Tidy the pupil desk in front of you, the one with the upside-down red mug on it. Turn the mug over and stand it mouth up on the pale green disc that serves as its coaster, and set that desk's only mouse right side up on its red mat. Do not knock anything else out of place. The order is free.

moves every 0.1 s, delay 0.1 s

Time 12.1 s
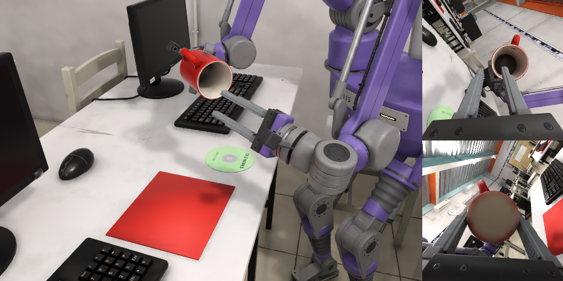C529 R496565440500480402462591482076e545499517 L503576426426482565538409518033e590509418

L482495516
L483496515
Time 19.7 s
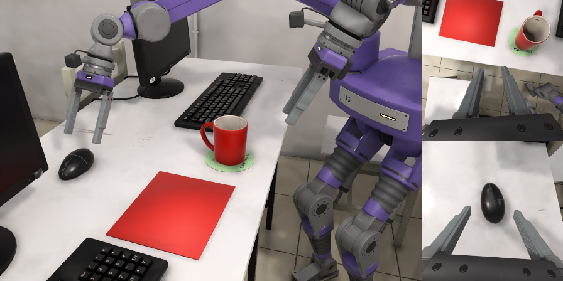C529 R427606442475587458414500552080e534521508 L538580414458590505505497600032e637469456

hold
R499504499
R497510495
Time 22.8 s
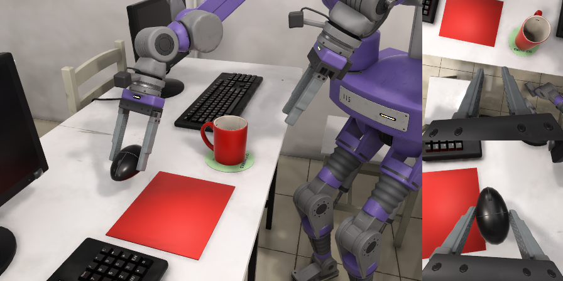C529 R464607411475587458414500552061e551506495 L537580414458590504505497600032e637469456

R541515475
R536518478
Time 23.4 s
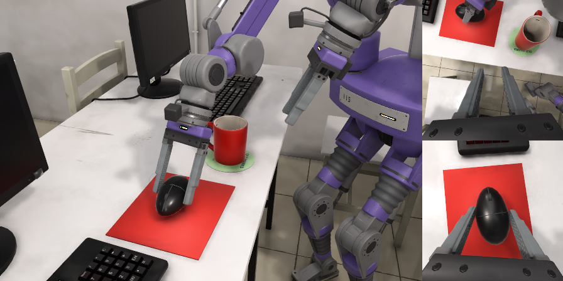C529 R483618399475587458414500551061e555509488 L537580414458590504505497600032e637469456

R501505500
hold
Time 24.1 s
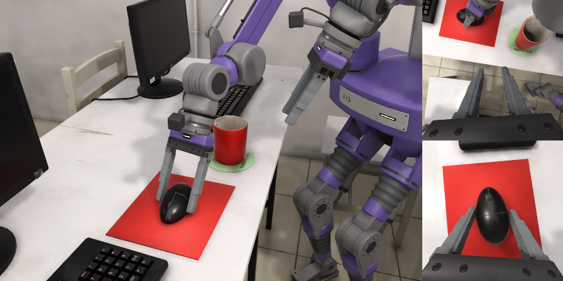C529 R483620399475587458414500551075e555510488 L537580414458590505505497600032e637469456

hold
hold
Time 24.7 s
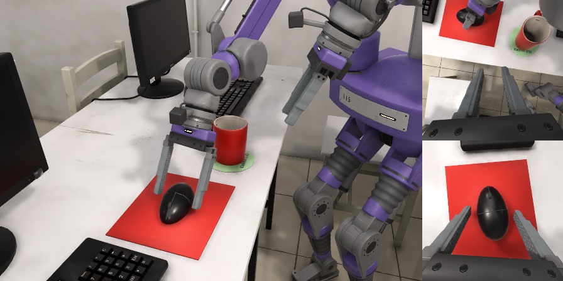C529 R486612402475587458414500551080e557505491 L537580414458590505505497600032e637469456

R510457517
R509460515
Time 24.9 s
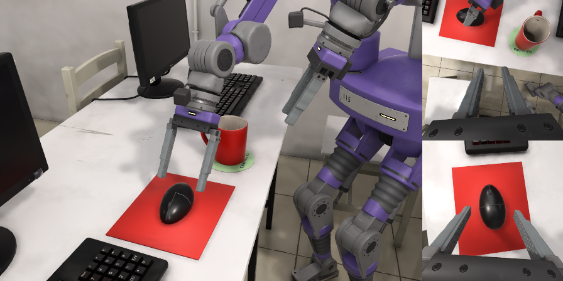C529 R487605405475587458414500551080e560497495 L537580414458590505505497600032e637469456

R506471510
R503487504
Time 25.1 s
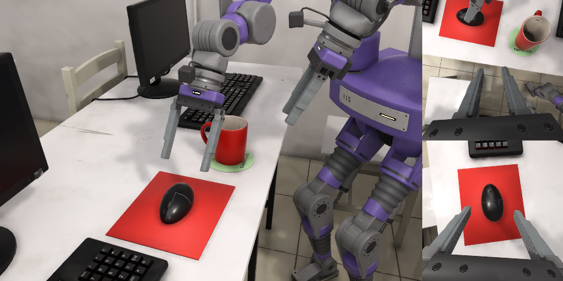C529 R489598407475587458414500551080e563492499 L538580414458590505505497600032e637469456

hold
hold
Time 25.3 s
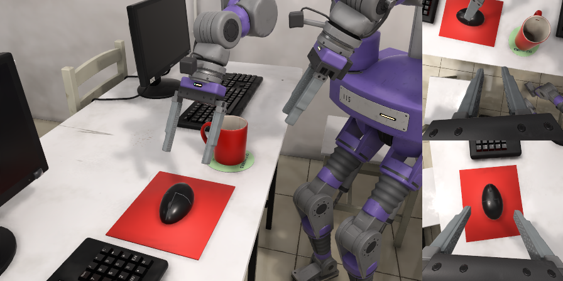C529 R489598408475587458414500551080e564492499 L537580414458590505505497600032e637469456

R500500500
hold
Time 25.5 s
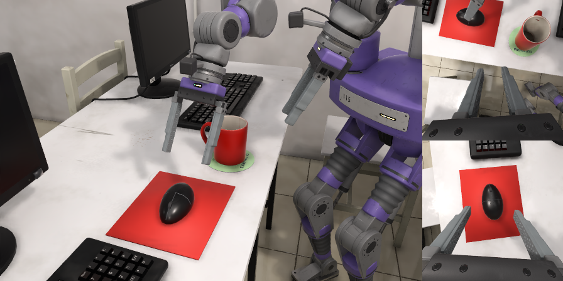C529 R489598408475587458414500551080e564492499 L537580414458590505505497600032e637469456

hold
hold
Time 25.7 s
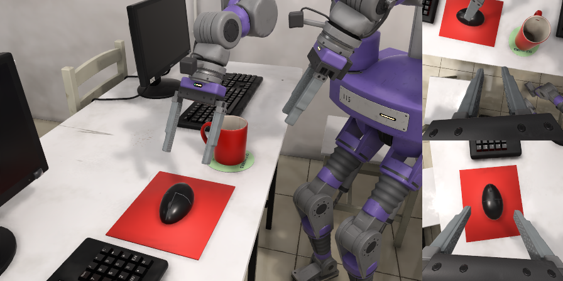C529 R489598408475587458414500551080e564492499 L537580414458590504505497600032e637469456

hold
hold
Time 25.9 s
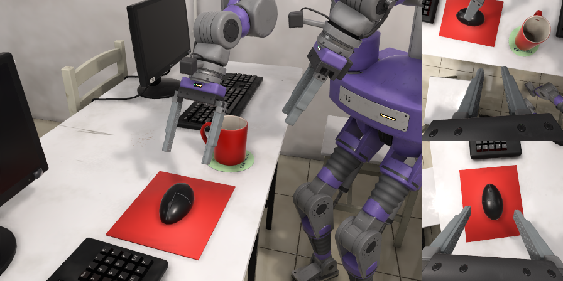C529 R489598408475587458414500551080e564492499 L537580414458590505505497600032e637469456

hold
hold
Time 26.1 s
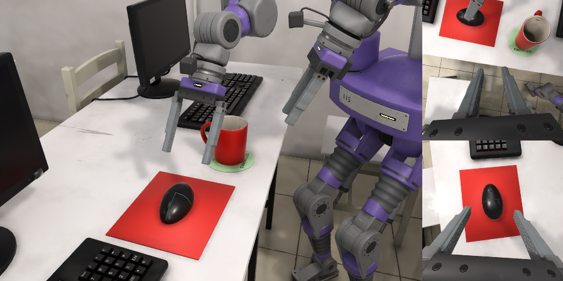C529 R489598408475587458414500551080e564492499 L537580414458590505505497600032e637469456

done
